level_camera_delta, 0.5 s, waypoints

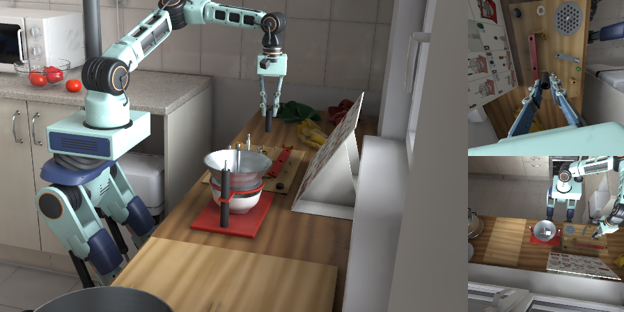R 133 467 1733, 1 100 1, -100 1 8, 21. Base. Camera 663, 1 34 94, 100 -3 0

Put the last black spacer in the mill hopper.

R449414330499499500491 B500500500
